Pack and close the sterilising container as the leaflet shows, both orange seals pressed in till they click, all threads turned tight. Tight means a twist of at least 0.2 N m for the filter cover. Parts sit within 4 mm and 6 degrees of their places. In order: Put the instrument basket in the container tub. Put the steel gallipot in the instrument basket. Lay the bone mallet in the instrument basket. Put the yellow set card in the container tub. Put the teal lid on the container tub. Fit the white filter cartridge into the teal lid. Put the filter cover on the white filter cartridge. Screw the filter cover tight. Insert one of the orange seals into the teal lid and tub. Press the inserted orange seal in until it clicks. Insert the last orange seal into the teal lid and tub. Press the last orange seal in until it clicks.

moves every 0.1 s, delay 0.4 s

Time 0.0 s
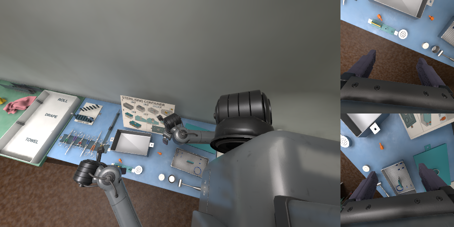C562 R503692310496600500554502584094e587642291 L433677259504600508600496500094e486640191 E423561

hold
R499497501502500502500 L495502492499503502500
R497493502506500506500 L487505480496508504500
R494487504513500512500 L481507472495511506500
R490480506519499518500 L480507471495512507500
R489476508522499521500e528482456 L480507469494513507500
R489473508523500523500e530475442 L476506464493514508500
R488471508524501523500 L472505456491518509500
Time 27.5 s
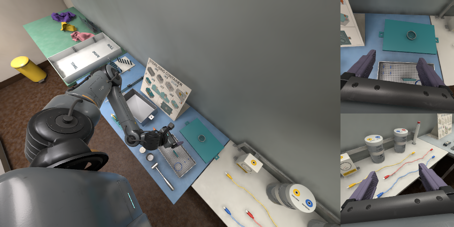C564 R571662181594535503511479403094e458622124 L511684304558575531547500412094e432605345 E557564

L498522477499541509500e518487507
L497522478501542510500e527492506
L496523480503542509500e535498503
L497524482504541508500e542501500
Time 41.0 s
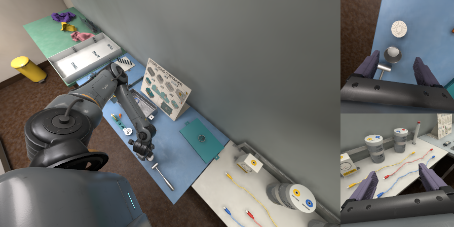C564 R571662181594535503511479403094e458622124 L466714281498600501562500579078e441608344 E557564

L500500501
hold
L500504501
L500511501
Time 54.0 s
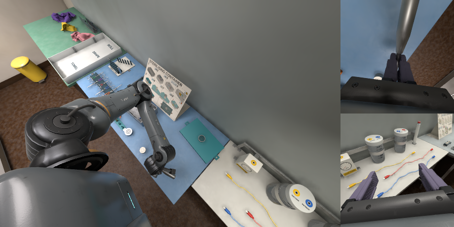C564 R571662181594535503511479403094e458622124 L480703267501600499468500405009e455613340 E557564

L477499549501459500500
L477499548500459500500
L477499548500459499500
L477499548501459500500
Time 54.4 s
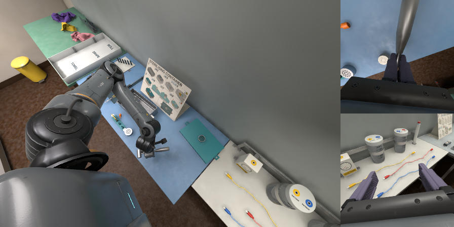C564 R571662181594535503511479403094e458622124 L469701290500600500532500405009e426597348 E557564

L477499549501458500500
L477499549501459500500
L476499550501459500500
L475500551500459500500
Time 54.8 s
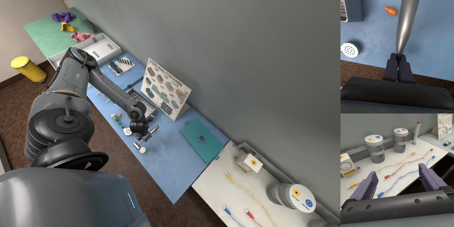C564 R570662181594535503511479403094e458622124 L459701311500600500582500443009e408583346 E557564

L475500554500459500500
L474501555501459500500
L473504555501461500500
L474508552501465500500
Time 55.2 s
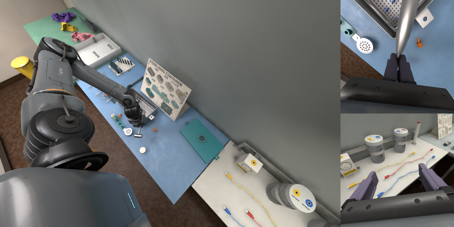C564 R571662181594535503511479403094e458622124 L449701333500600501600500504009e400574344 E557564

L482517537501475501500
L491524520500486501500
L497526507500494500500
L499522502
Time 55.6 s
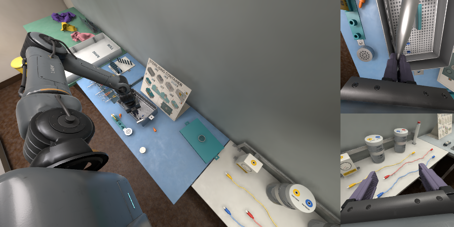C564 R571662181594535503511479403094e458622124 L438703358500600500580500560009e398572343 E557564

L499512500
hold
hold
hold
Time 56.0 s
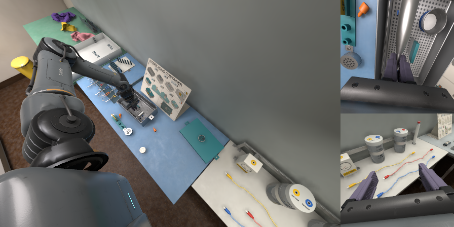C564 R571662181594535503511479403094e458622124 L434714366500600500566500575009e404579345 E557564

L501507500
L501515500499500500500
L501521499
L500522500
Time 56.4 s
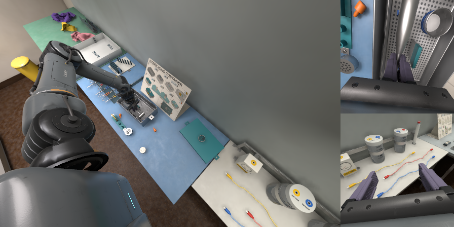C564 R571662181594535503511479403094e458622124 L434716366500600500566500575009e404580345 E557564

L500518500
L500512500
L500505501
hold
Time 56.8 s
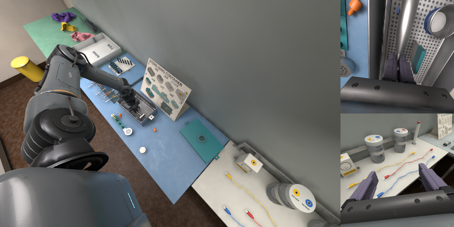C564 R571662181594535503511479403094e458622124 L434722366500600499566501575009e407585345 E557564

hold
L500500500500500500510
L500500500500499500509
hold
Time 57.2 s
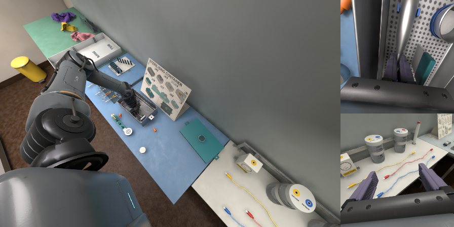C564 R571662181594535503511479403094e458622124 L434728365500600500566501575009e410590345 E557564

hold
L499499500
L499491500
L500480500
L500470501
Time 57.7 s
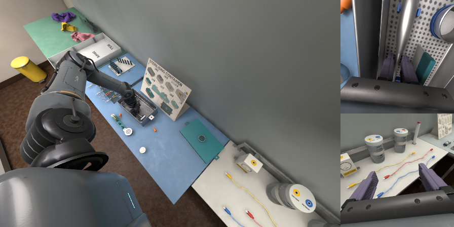C564 R571662181594535503511479403094e458622124 L434728365500600500566500575019e410590345 E557564

L499463500500501500500
L496460499500507500500
L490461497500514501540
L476471492501524501540
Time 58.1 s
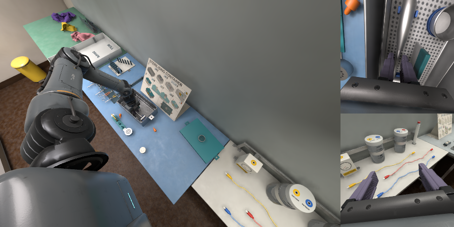C564 R571662181594535503511479403094e458622124 L434720366500600500566500575018e406584345 E557564

L463482488502533501540
L458491486503537502540
L460496487503538501540
L462499488503538500540
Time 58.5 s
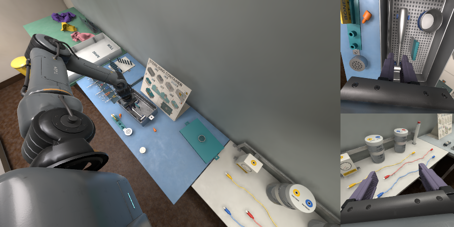C564 R571662181594535503511479403094e458622124 L429704364499600501580500559018e397570342 E557564

L462501488503538500528e492488493
L463505487503538500500e493494494
L464510488503538499500e500501500
L466519488503537498500e505512505
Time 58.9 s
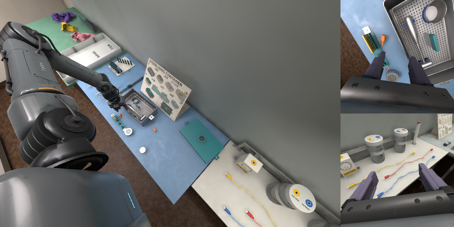C564 R571662181594535503511479403094e458622124 L411702359499600506600500507068e391561338 E557564

L471525490503534498500
L484526493502526499500
L493521497501517499500
L498512500501508499500
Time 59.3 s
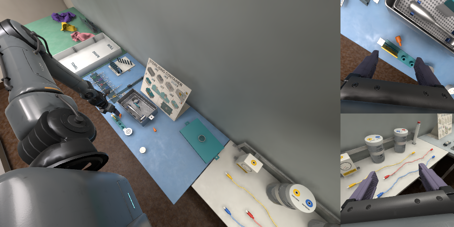C564 R571662181594535503511479403094e458622124 L395706353505599510587500451082e391562338 E557564

L499504500
hold
hold
L502508501500502500500
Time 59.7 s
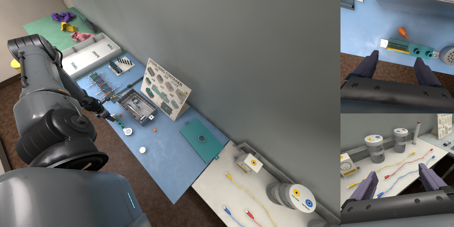C564 R571662181594535503511479403094e458622124 L390715352510599510570500429082e394571340 E557564

L502516502500503501500
L502518501
L501514501500501500500
L500508500
hold
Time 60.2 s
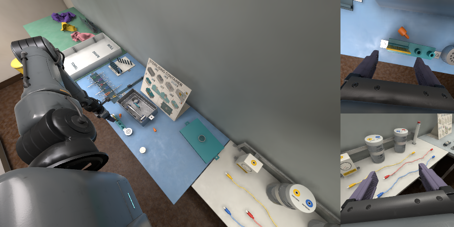C564 R570662181594535503511479403094e458622124 L390718352510599510569500427082e395575341 E557564

hold
L500500500500500500493
hold
hold
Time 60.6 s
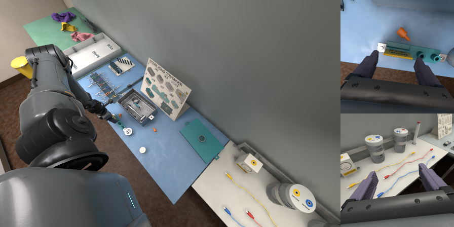C564 R571662181594535503511479403094e458622124 L391723352510599509568500426082e396579341 E557564

hold
L500500500500500500493
hold
L500500500500500500493
hold
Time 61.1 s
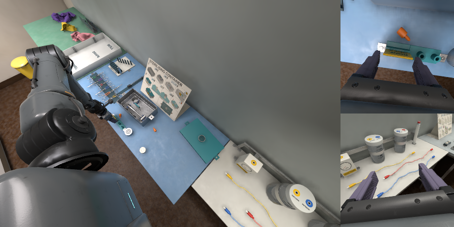C564 R571662181594535503511479403094e458622124 L391723352510599509568500426075e396579341 E557564

L500500500500500500493
hold
hold
hold
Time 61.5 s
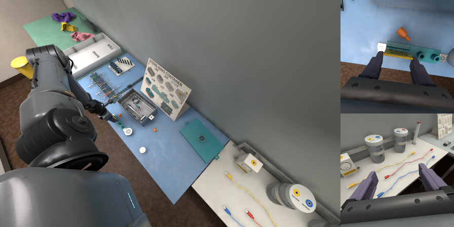C564 R571662181594535503511479403094e458622124 L391723352510599509568500426061e396579341 E557564

L500491500500500500493
L500482500500499500504
L499474502500496500500
L501470501500491500500
L504469503500479500500
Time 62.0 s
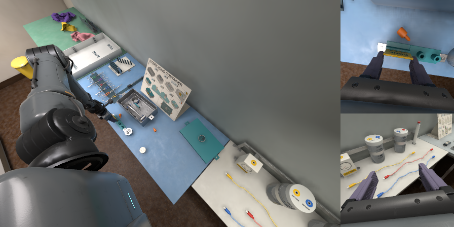C564 R571662181594535503511479403094e458622124 L391723352510599509568500426059e396579341 E557564

L507471506500467500500
L511475510500462500500
L514480512500461500500e491483491
L517485512500461500500
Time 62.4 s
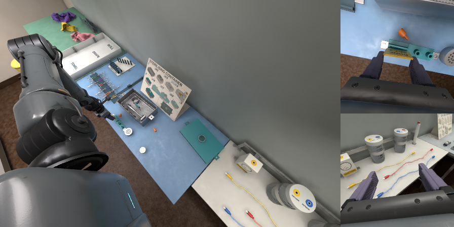C564 R571662181594535503511479403094e458622124 L391710352508599511576501435059e392564339 E557564

L517489512499460500500
L518491513499460500500
L518493513500460500500
L518495512500460500500
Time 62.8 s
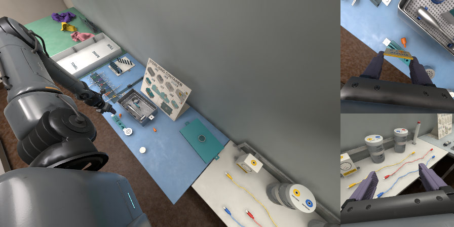C564 R571662181594535503511479403094e458622124 L395701356502599514598501479059e389557336 E557564

L518496512500461500500
L518497513500461500500
L518498513500460500500
L519499512500460500500
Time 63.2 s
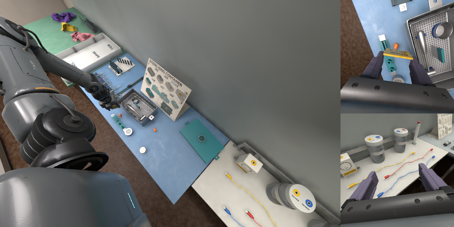C564 R571663181594535503511479403094e458622124 L404697362494599512589500546059e389558336 E557564

L519499512500460500500
L519499512500460500500
L520500513500460501500
L522500514500461501500
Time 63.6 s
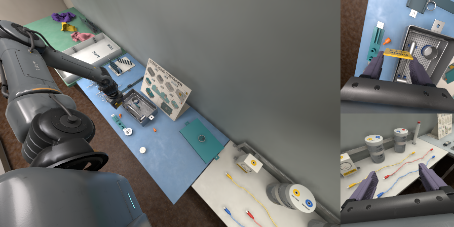C564 R571662181594535503511479403094e458622124 L411696367489599507554500584059e391561338 E557564

L523500514500461500500
L523500514500460500500
L526501517500462500500
L533502522500469500500
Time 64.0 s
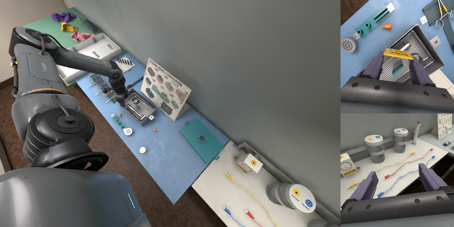C564 R571663181594535503511479403094e458622124 L421695373486599498489500599059e397569342 E557564

L540503526500478500500
L544505529500489500500e542522513
L542508529e548522512
L532510523
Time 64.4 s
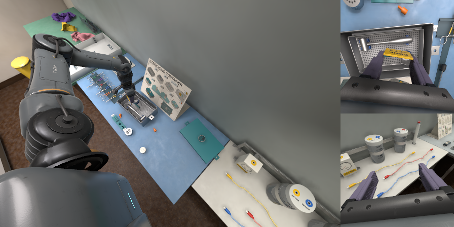C564 R571663181594535503511479403094e458622124 L431695379489599492441500581059e403575345 E557564

L518513512
L507509505
L501503502501500500500
hold
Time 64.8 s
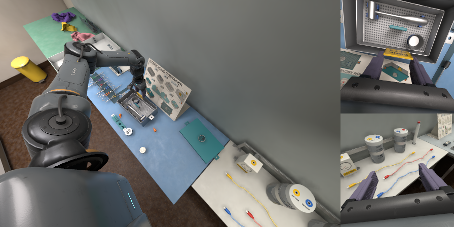C564 R571662181594535503511479403094e458622124 L449697391491599489426501567059e421585350 E557564

hold
L500506501498500500500
L501512501497499500500
L501515500496499499500
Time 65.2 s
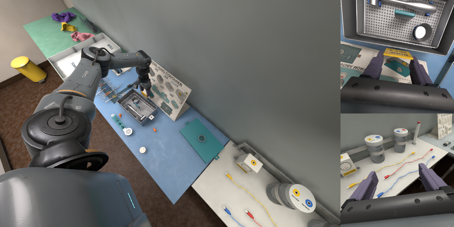C564 R571662181594535503511479403094e458622124 L454701394491599490426500567059e428589351 E557564

L499516500497500497500
L498516499498500497500
L498514499498500498500
L500508500498500498500
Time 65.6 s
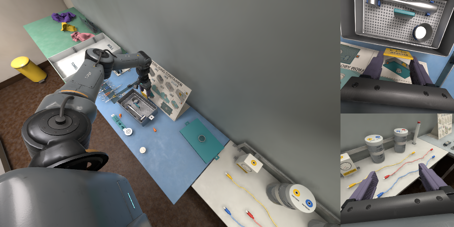C564 R571662181594535503511479403094e458622124 L454704394491599486425503566059e434593350 E557564

hold
L499500500
hold
hold
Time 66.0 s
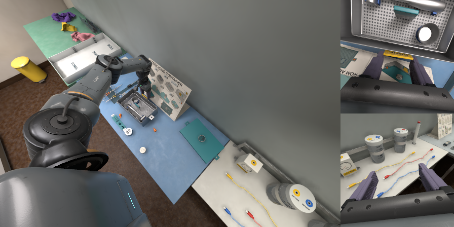C564 R571662181594535503511479403094e458622124 L454711394495598482425508566059e439599349 E557564

L500502500
L500505499501501500500
L501505499
L500503500500500500500
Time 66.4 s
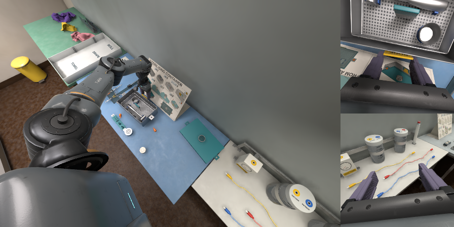C564 R571662181594535503511479403094e458622124 L454711394496598482425509566059e439599349 E557564

L499502501
L499501501500500501500
L499502500502500503500
L500503500504500505500
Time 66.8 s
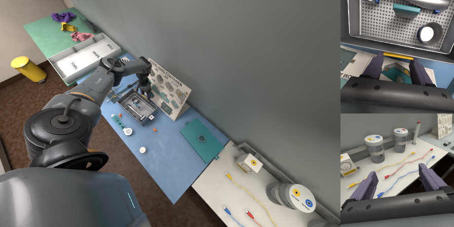C564 R570662181594535503511479403094e458622124 L453713394495598483426508566059e439599348 E557564

L501504499504500504500
L501505499503500502500
L501509499502500501500
L501511499
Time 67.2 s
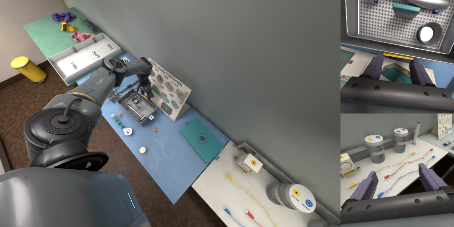C564 R571662181594535503511479403094e458622124 L453714394491599485426503567059e440600348 E557564

L500511499
L500508501
L500505500
hold
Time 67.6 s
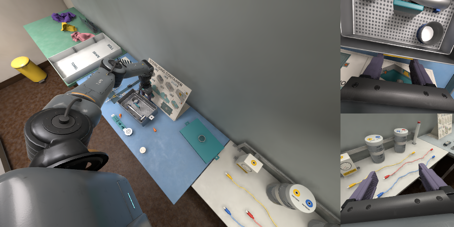C564 R571662181594535503511479403094e458622124 L454717393489599489425500567059e441602347 E557564

hold
L500501500501500500511
hold
hold
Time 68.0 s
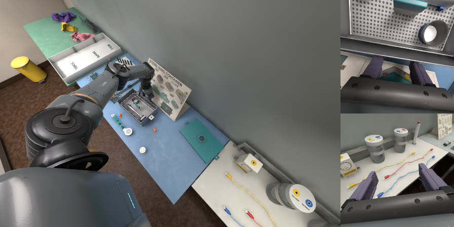C564 R571662181594535503511479403094e458622124 L454719394489599489425500567059e443604346 E557564

hold
hold
L500501499500500500500
L500498500
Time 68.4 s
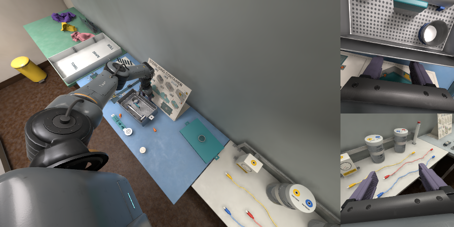C564 R571662181594535503511479403094e458622124 L454719394490599489425500567059e442604346 E557564

L500489500
L501478500500501500500
L502468499500507500500
L506463495500515500500
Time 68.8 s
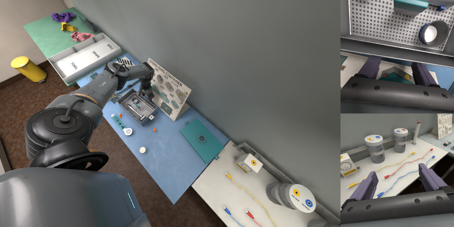C564 R571662181594535503511479403094e458622124 L454719394490599489425500567070e442603346 E557564

L515469487500527500500
L524478480499536500508
L529487476499540500500
L530492476500541500500
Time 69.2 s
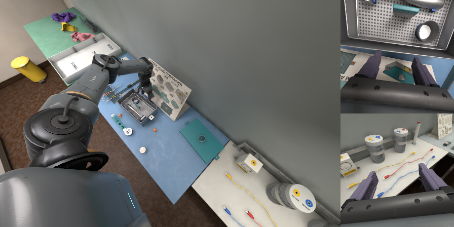C564 R571662181594535503511479403094e458622124 L455709393489599490431499572070e435596349 E557564

L528496477500541500500e506493503
L528498478500541500500
L528498480500541500500
L526499480499541500500
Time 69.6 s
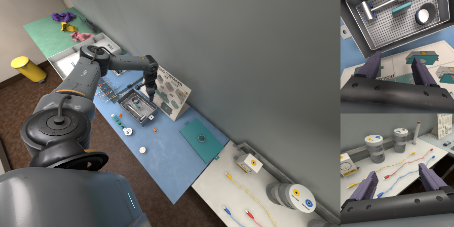C564 R571662181594535503511479403094e458622124 L465700384485599497478499598070e428588351 E557564

L526500480499541500500
L527500480500541500500
L527500480500541500500
L525500480500541500500
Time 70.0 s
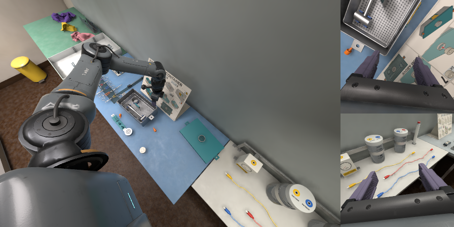C564 R571662181594535503511479403094e458622124 L477699375486599507540499591078e431586352 E557564

L526500480500541500500e510499501
L526500480500541500500e512499501
L527500480500541499500e512498501
L526501479500541500500
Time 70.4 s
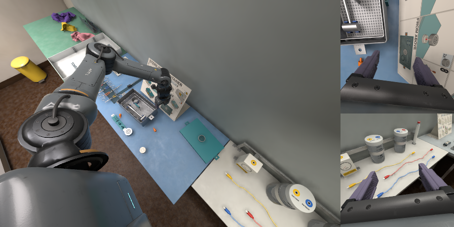C564 R571662181594535503511479403094e458622124 L490699365494599514590500543078e435586352 E557564

L527500478501541500500
L528500477502541499500
L529499479504540497500
L530499478506540495500
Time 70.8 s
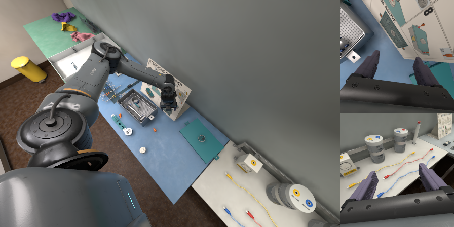C564 R570662181594535503511479403094e458622124 L501699355503599515598500482078e440586353 E557564

L530500477507540492500
L532500475506539490500e502500500
L533499474505539488500e502499500
L537498472505537485500e503503499
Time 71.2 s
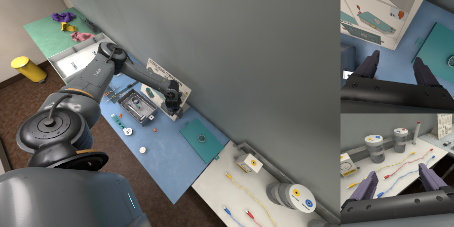C564 R571662181594535503511479403094e458622124 L514699345516597516569500428078e445586352 E557564

L541500467504529482500
L546504463502520480500
L548510462501510478500
L547518464500503477500
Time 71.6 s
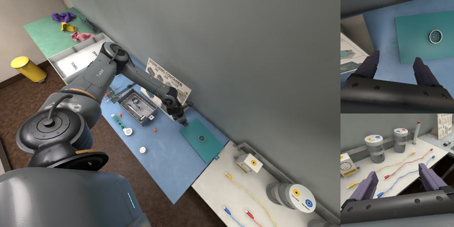C564 R571662181594535503511479403094e458622124 L529698334540591507518500402078e446587352 E557564

L539530470500500478500
L529538478500499481500e525549470
L516535487500499486500
L507526495500500491500
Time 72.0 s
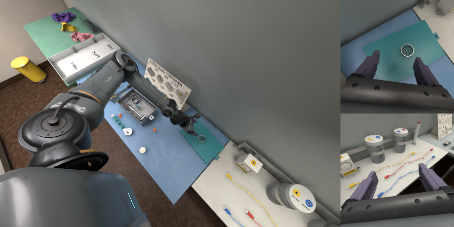C564 R571662181594535503511479403094e458622124 L547701319564577499499500400078e451595349 E557564

L501515500
hold
hold
hold
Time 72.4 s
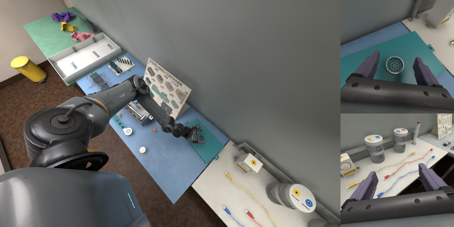C564 R571662181594535503511479403094e458622124 L558715311581559499499500400078e461614338 E557564

L502507500500500499500
L504513500500501499500
L505513499
L505510500500501500460
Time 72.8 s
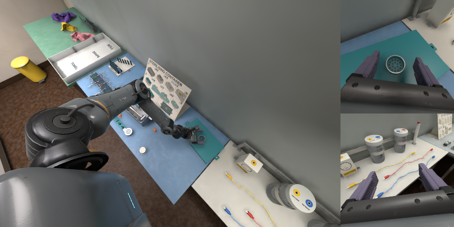C564 R571662181594535503511479403094e458622124 L558718311582557499499500400078e462617335 E557564

L503508501500500500460
L501504500500500500460
hold
L500500501500500500460
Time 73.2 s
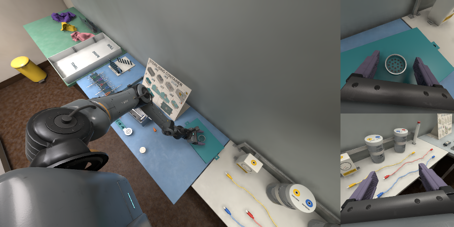C564 R571662181594535503511479403094e458622124 L560722310582557498498500400078e464620332 E557564

L500500501500500500460
L500500500500500500490
L500500500500500500490
L500500500500500500490
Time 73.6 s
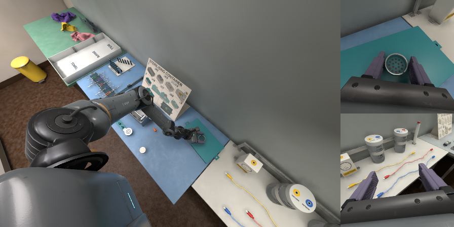C564 R571662181594535503511479403094e458622124 L560724310582557498497500400050e465622330 E557564

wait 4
L500491500
L500482500
L498472498500500500500
L491468493
L478470482
L466473475
